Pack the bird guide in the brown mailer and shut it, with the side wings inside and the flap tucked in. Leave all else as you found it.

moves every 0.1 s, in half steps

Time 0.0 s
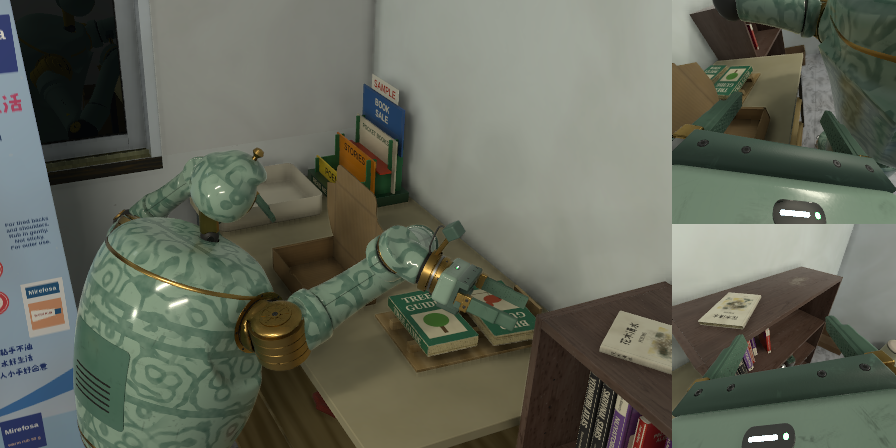C527 R574676525588524459465475410110e541697609 L457720665557535426419537455110e375748727

R498500500
Le485482502
L499498498e464454505
R499498498 Le453434505
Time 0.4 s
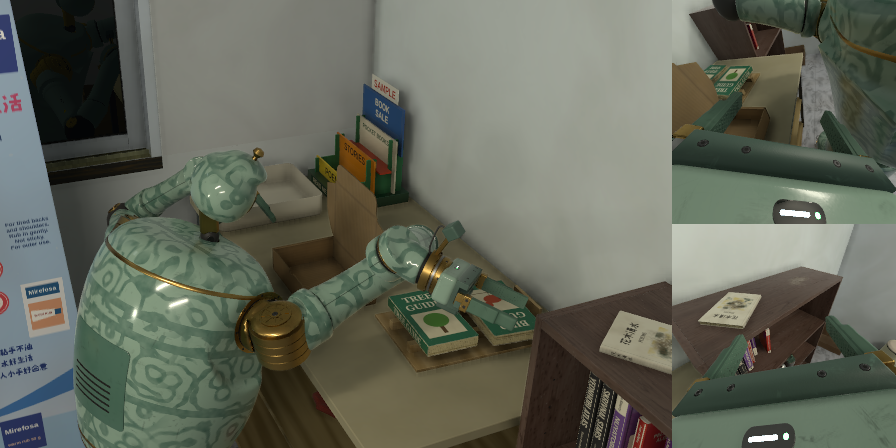C527 R574676525588524459465475410110e541697610 L457720665557535426419537455110e371744727

Le454432503
Le463436499
Le470442497
Le472446495
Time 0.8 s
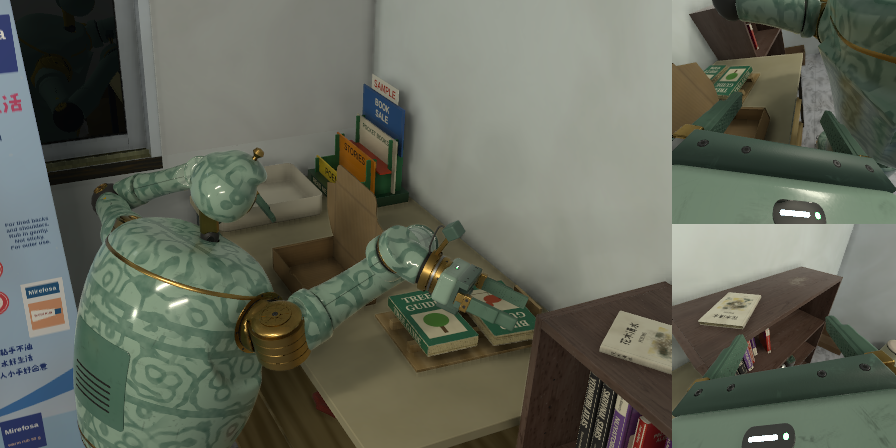C527 R574676525588524459465475410110e541697609 L457720665557535426419537455110e363731727

Le479454495
Le485460494
L500500498e487460495
Le489464495
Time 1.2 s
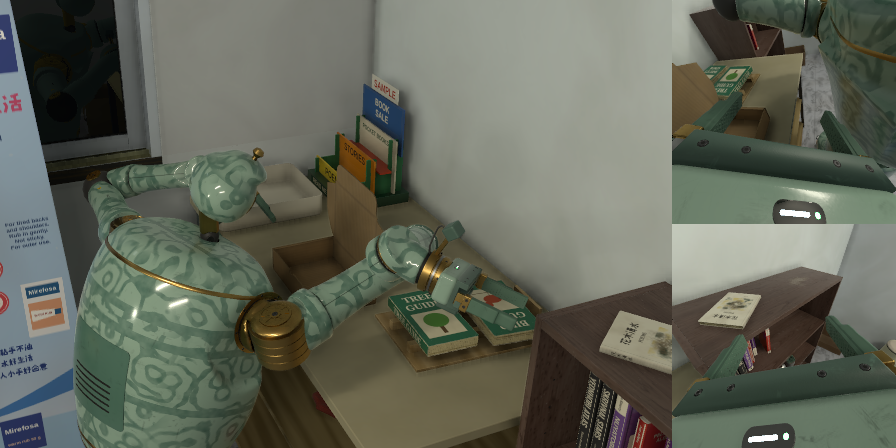C527 R574676525588524459465475410110e541697609 L457720665557534426419537455110e359722726

Le489470495
Le489474495
Le493472494
Le495472495
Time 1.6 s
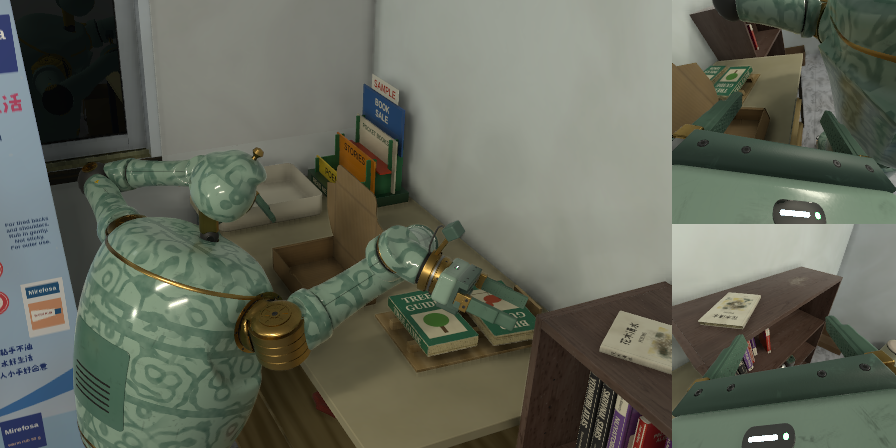C527 R574676525588524459465475410110e541697609 L457720665557534426419537455110e357716725

L500500500502500500500
Le496488499
hold
hold
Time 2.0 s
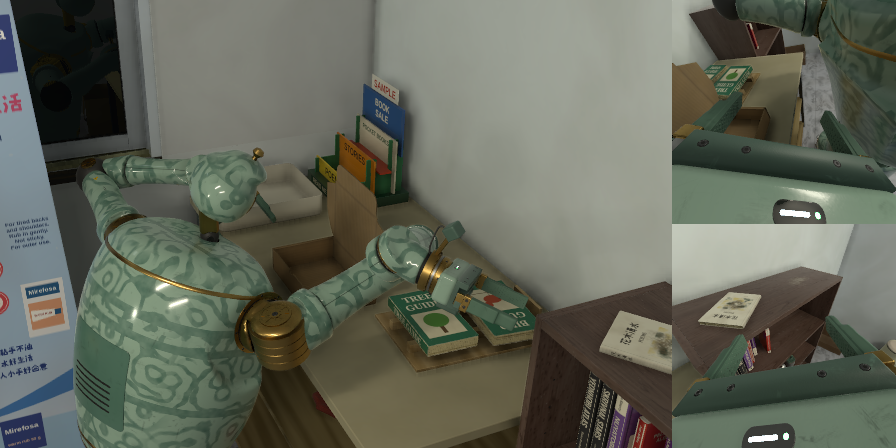C527 R574676525588524459465475410110e541697610 L457720665557535426419537455110e357713725

hold
R499494498 L499492498
R495478495e500492490 L497478497500500498500e504504501
R493460494500500498500e498484483 L495460497e506506501
R495450495e496478483 L495450497e511504499
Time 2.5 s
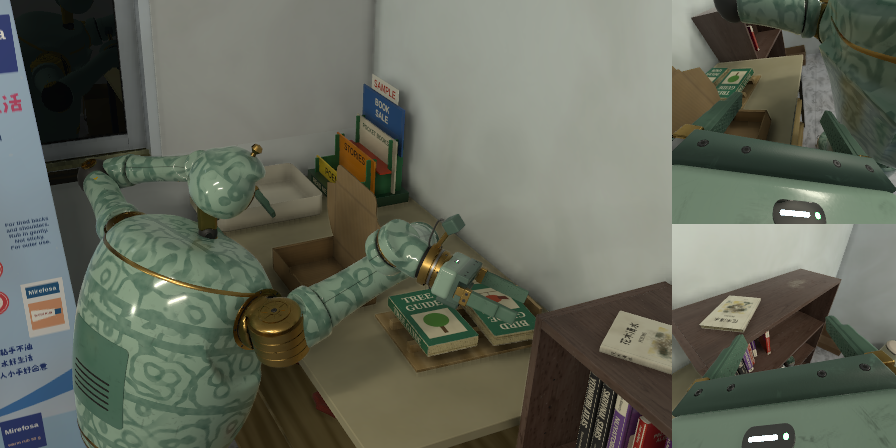C527 R574672524588524458464475410110e541695607 L457716665558535426419538455110e357713725

R499452498e494480484 L499450498e516502500
R503458503e493486486 L502460500e517502498
R505474505e496498491 L503474503e516510496
R503490505500500502500e500508494 L503492505498500501500e515522500
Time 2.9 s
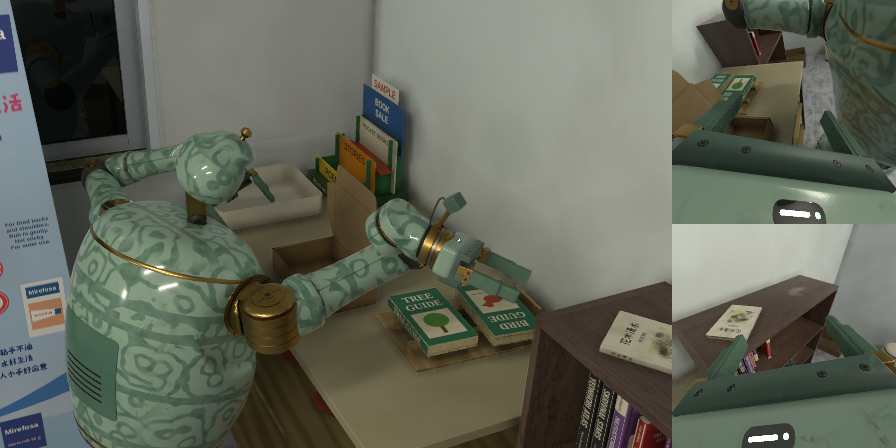C527 R574664524588524459464475410110e540692605 L456708664558535426419538455110e360714724

R501500502e503506497 Le510520500
R502500500e500498498
hold
hold
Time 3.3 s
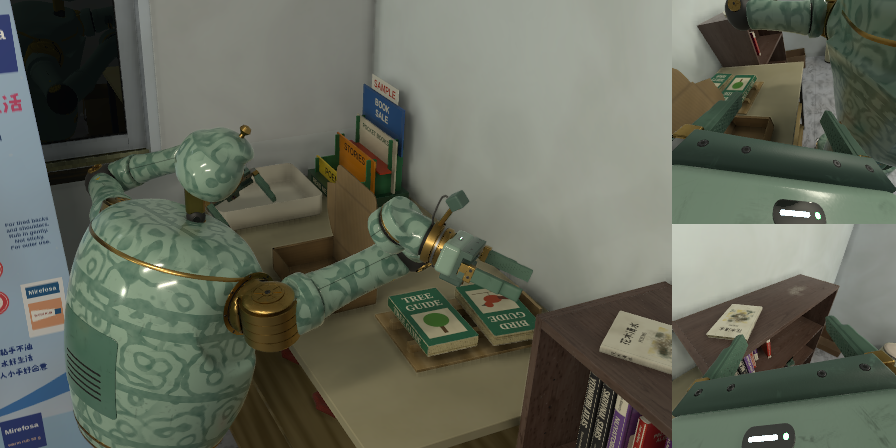C527 R574664525588525459465474410110e540693604 L457708665557534426419537455110e361717724

L499498498 B500500498
B501501490
B503503478
B504505464
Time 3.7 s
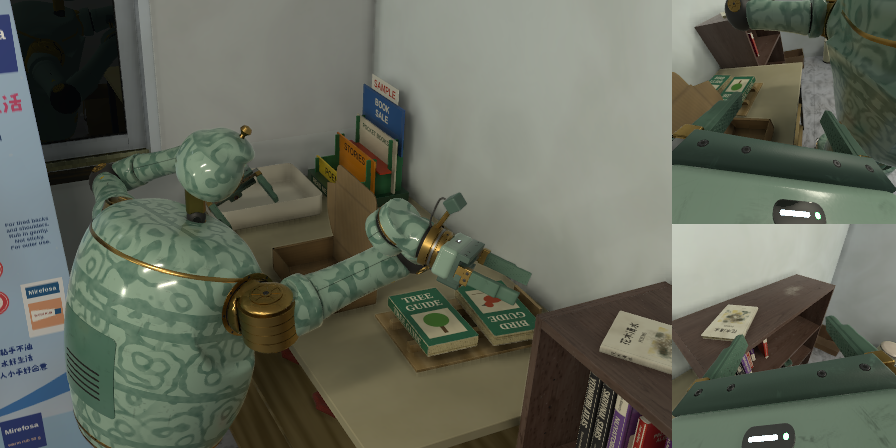C527 R573664522587524457463475411110e540693601 L458708664556534425418537456110e365717727

B506506452
B507507441
B508508433
B509508426
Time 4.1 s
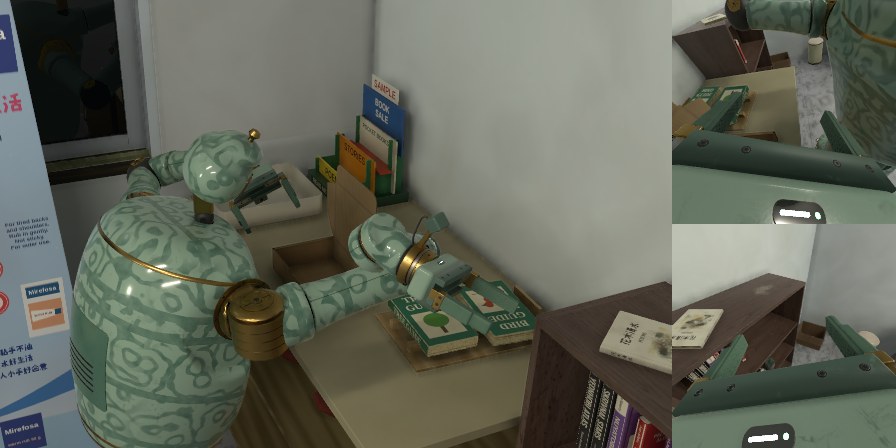C527 R560664499578524443448474418110e541693584 L471708659542534416412537471110e389717736

B510509422
B510509421
B510509422
B509509425
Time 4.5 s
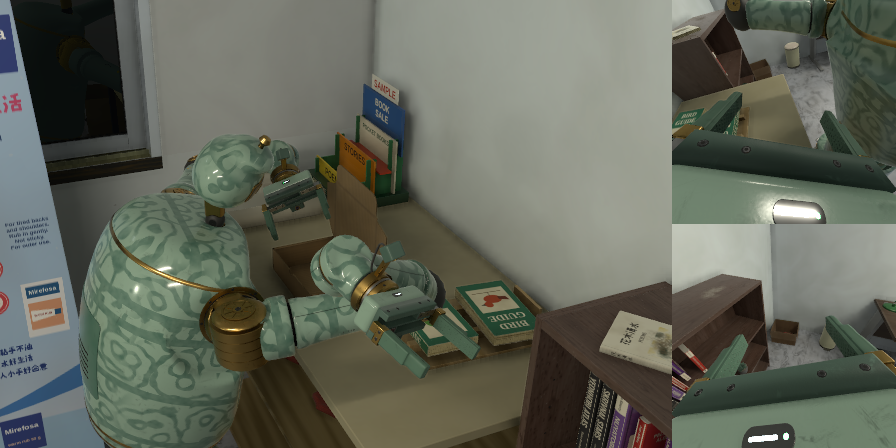C527 R537664472563524427431475432110e538693559 L487708648522534409408537492110e424717741

B508509431
B507507440
B506506449
B505505461
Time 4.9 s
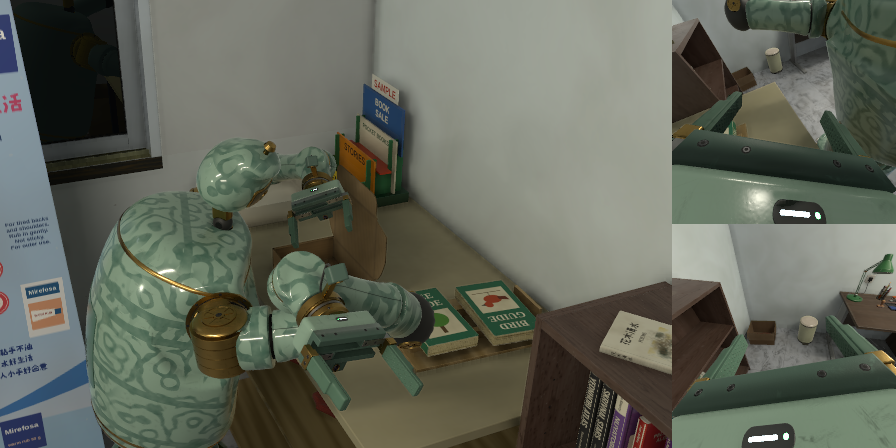C527 R514664455549524416420475446110e531693541 L497707637505534406408537508110e452716741

B503503474
B502501488
hold
hold
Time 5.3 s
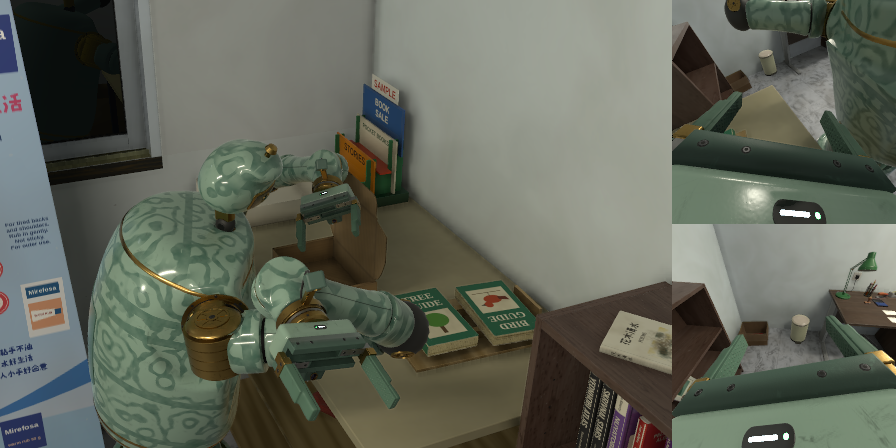C527 R508664451545524414417475450110e529693536 L499707634501534406408537513110e459716739

hold
hold
hold
hold
Le493478504
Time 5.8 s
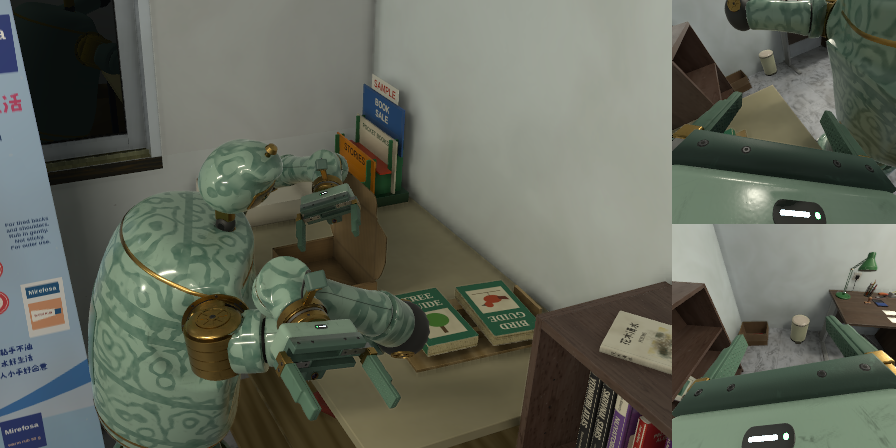C527 R508664452545524414417475450110e529693536 L499707634501534406408537513110e459716739

Le486462507
Le484458506
Le486464505
Le489468503
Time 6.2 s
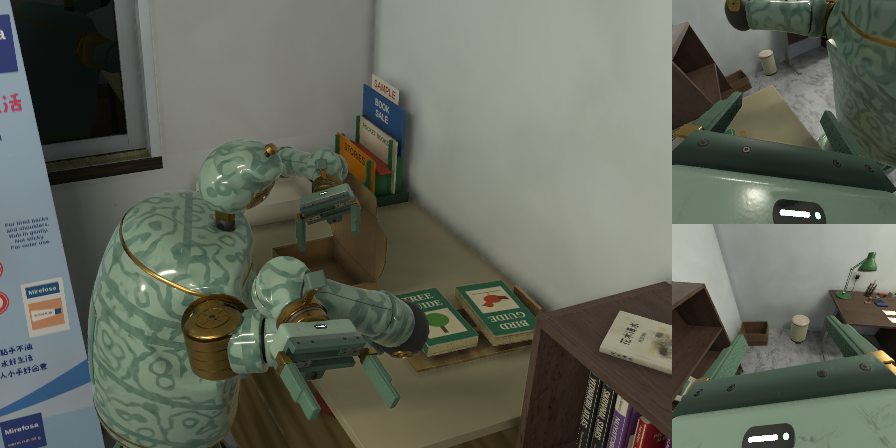C527 R508664452545524414417475450110e529693536 L499707634501534406408537513110e456709741

Le492470500
Le489468501
Le489470501
L498500500e492474500
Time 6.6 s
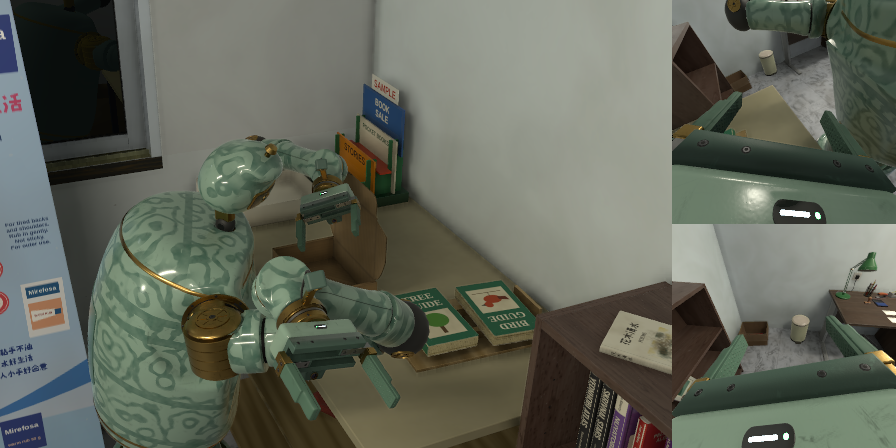C527 R508664452545524414417475450110e529693536 L499707634501534406408537513110e454702741

Le494474499
Le494474499
hold
hold
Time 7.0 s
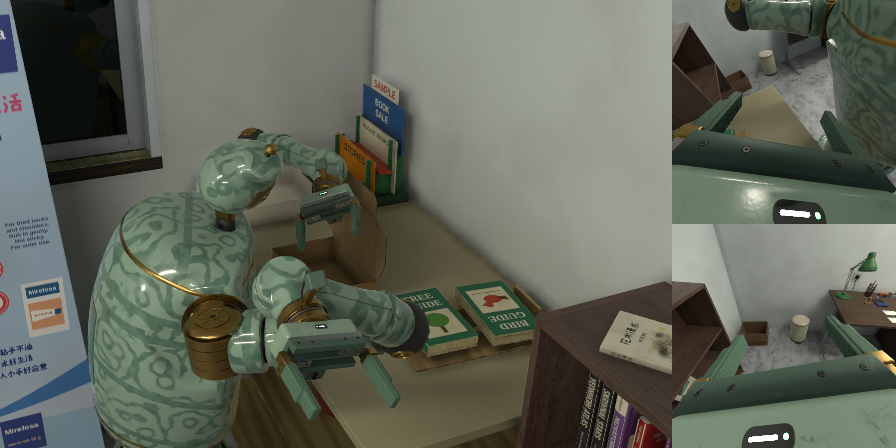C527 R508664452545524414417475450110e529693536 L499707634501534406408537513110e453698741

hold
R492494500499504498500
R483484502497510497500
R468472502493518494500
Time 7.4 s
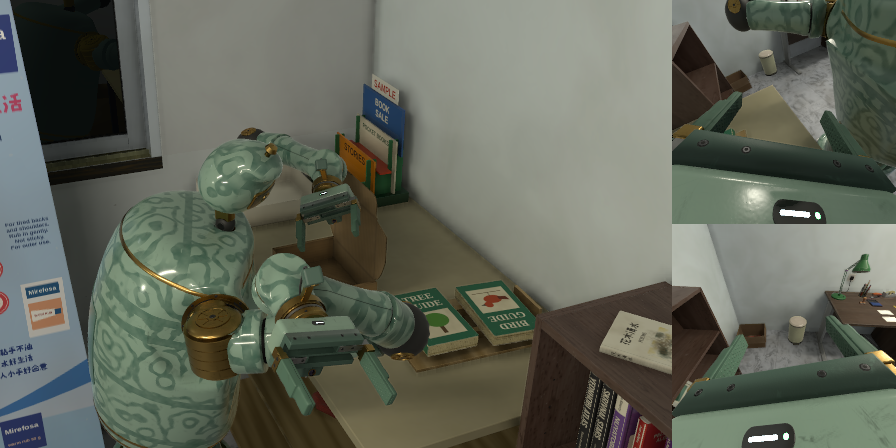C527 R506662452541522412415475454110e529693535 L499707634501534406408537513110e453698741

R456460503490526491496
R448454503488532489500
R445452507487534486494
R446452511487534486500
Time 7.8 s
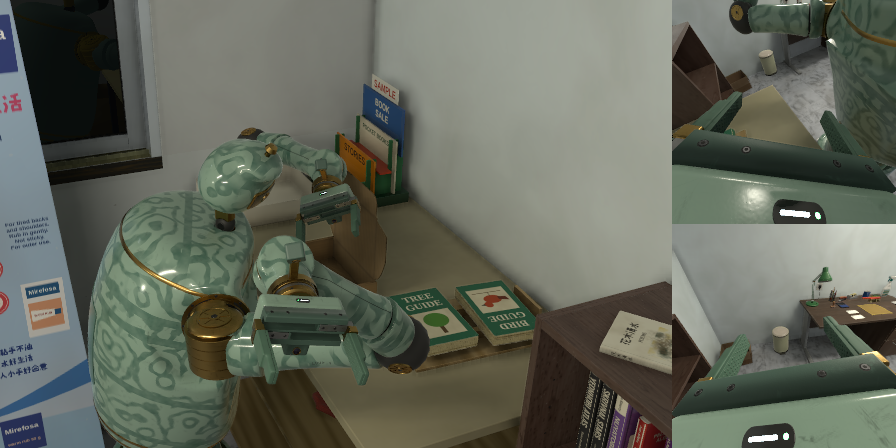C527 R495652453521512403405480477104e529697531 L499707634501534406408537513110e453698741

R447454516487532486500
R450456518487532486500
R451460523485534486496
R452462525485534486500
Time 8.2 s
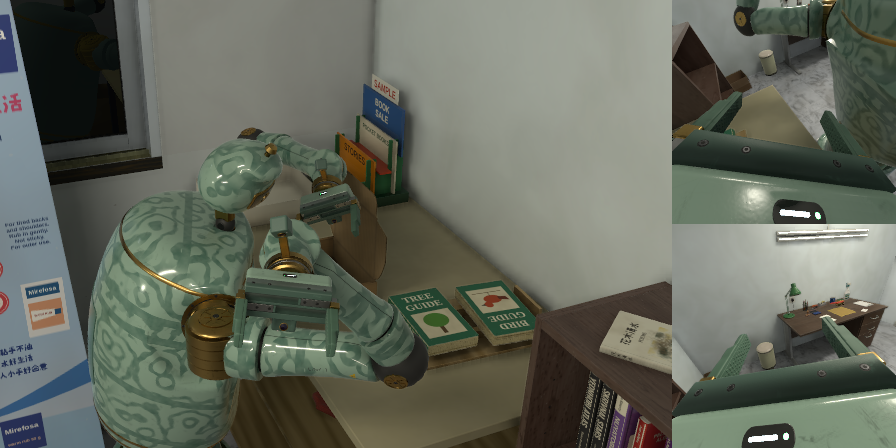C527 R485644458498501400401489502100e528700526 L499707634501534406408537513110e453698741

R455464530485532486500
R457466532485532484500
R460468537485532484495
R463472540485532486500
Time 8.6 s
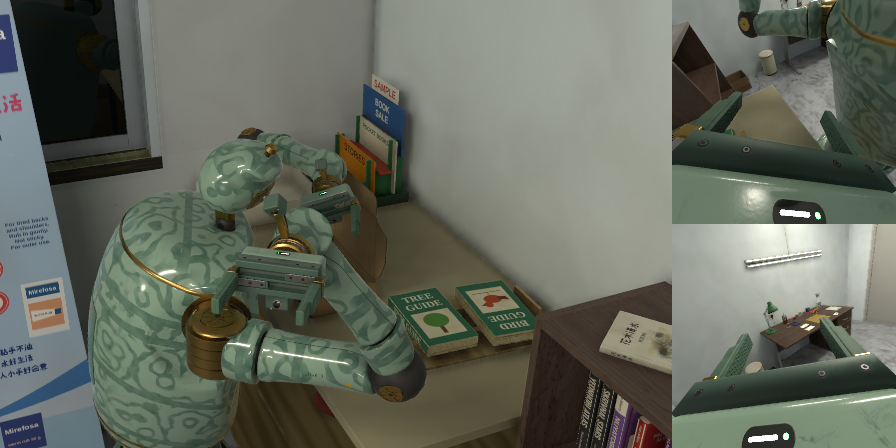C527 R478637464478493403402499522095e527703521 L499707634501534406408537513110e453698741

R465474543483530485500
R470478546484530484500
R471480549484530484496
R475482551484530484500
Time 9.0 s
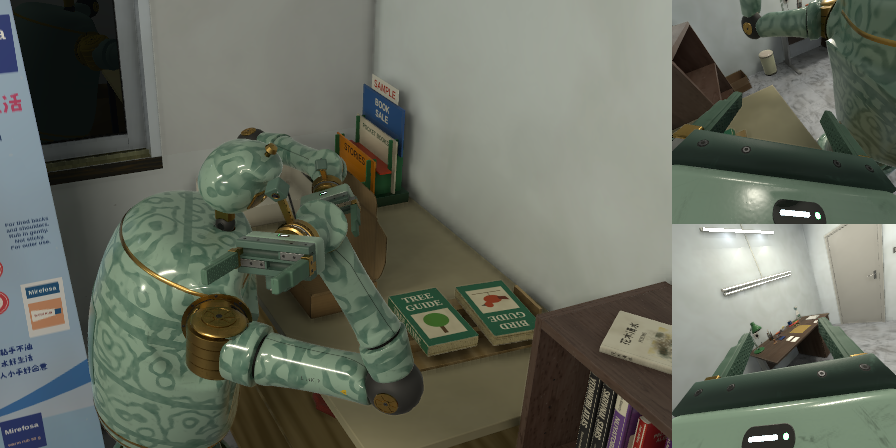C527 R471632475454485413412516544091e525706517 L499707634501534406408537513110e453698741

R479484552484530484500
R482488555484530484500
R484492558481530485495
R487494561481530485500e488508474
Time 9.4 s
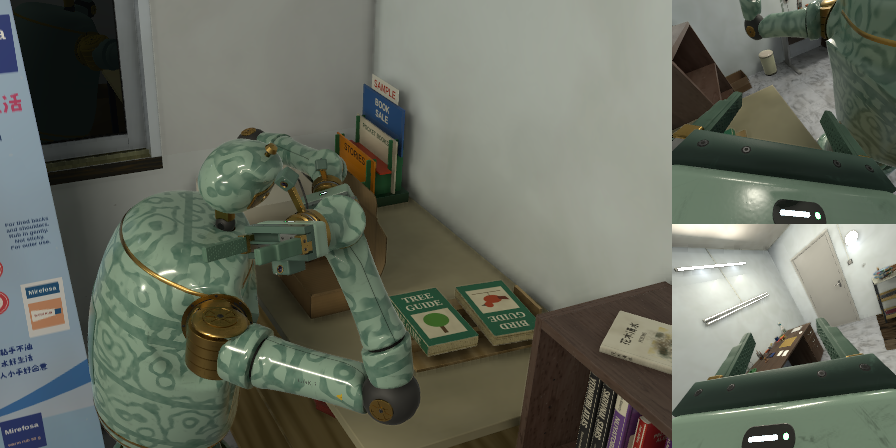C527 R468630487434480427425532558086e524709513 L499708634501534406408537513110e453698741

R491496562484530484500
R493500562484530484500
R497502563482530483496
R501504562484528484500
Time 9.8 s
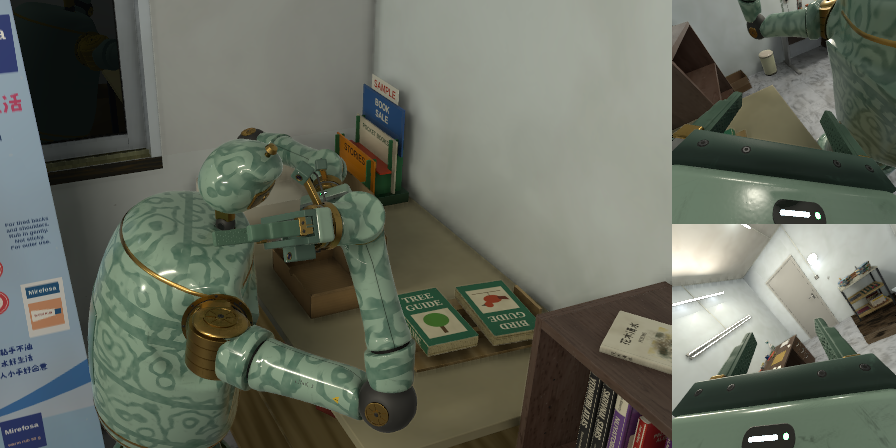C527 R467630501418481446444549567082e522709510 L499707634501534406408537513110e453698741

R502506558485526486500
R501506546488520489500
R499504529493514494500
R499500512497506497500
